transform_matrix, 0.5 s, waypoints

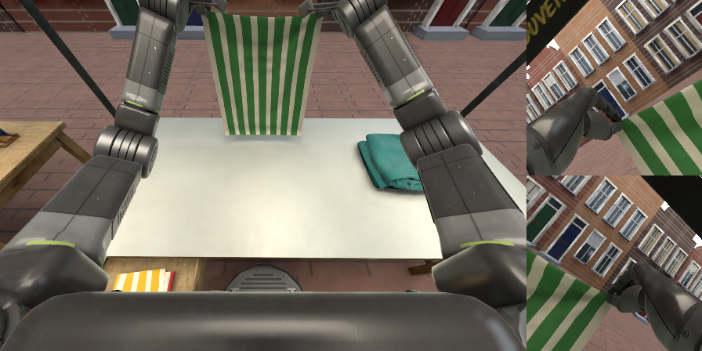R 752 -164 1308, 76 4 -65, 65 4 76, 0, tips 16 42 125, 19 54 126, 2 48 126, -12 47 121, -28 50 109. L 754 165 1316, 76 -4 -65, -65 3 -76, 0, tips 15 -36 125, 20 -51 126, 9 -51 127, -13 -47 121, -27 -49 109. Base. Head 0 54. Camera 69 0 1446, 58 0 -81, 0 -100 0
right matrix: -0.055 0.646 0.761 0.752 0.998 0.038 0.040 -0.164 -0.003 0.762 -0.647 1.308; gripper: 0.000; thumb: 0.016 0.042 0.125; index: 0.019 0.054 0.126; middle: 0.002 0.048 0.126; ring: -0.012 0.047 0.121; little: -0.028 0.050 0.109
left matrix: -0.053 -0.646 0.762 0.754 -0.999 0.035 -0.040 0.165 -0.001 -0.763 -0.647 1.316; gripper: 0.000; thumb: 0.015 -0.036 0.125; index: 0.020 -0.051 0.126; middle: 0.009 -0.051 0.127; ring: -0.013 -0.047 0.121; little: -0.027 -0.049 0.109
base: 0.000 0.000 0.000
head: 0.001 0.942

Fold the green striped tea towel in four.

right matrix: -0.055 0.647 0.761 0.752 0.998 0.038 0.040 -0.163 -0.003 0.762 -0.648 1.308; thumb: 0.019 0.074 0.108; index: 0.020 0.035 0.118; middle: 0.005 0.038 0.120; little: -0.028 0.049 0.109
left matrix: -0.053 -0.646 0.761 0.754 -0.999 0.035 -0.040 0.165 -0.001 -0.763 -0.647 1.316; thumb: 0.019 -0.071 0.108; index: 0.019 -0.031 0.116; middle: 0.005 -0.039 0.120
head: -0.001 0.941
